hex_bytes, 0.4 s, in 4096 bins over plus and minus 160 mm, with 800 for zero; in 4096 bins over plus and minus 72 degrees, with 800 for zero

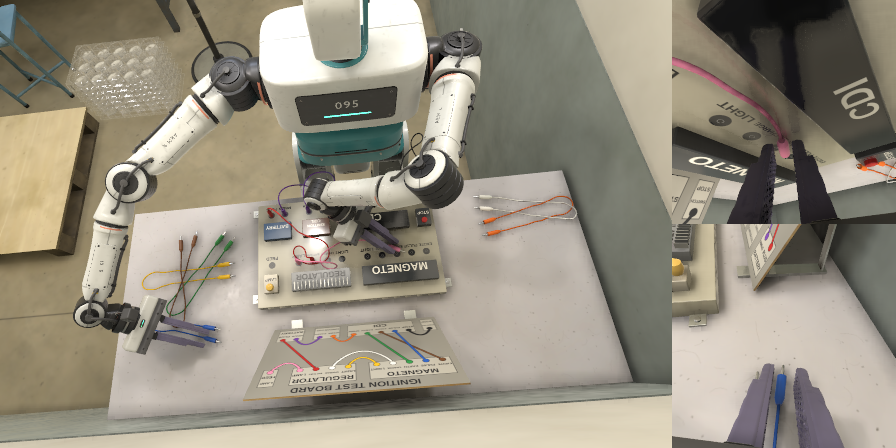R -432 970 75, 71 68 -18, -25 0 -97, 22. L 67 966 311, 67 68 -29, 39 0 92, 19. Base. Camera 1017, -8 93 36, 100 9 0

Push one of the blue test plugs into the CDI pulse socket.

800800800800800800D447E17FB7E5800800800FFF800800800
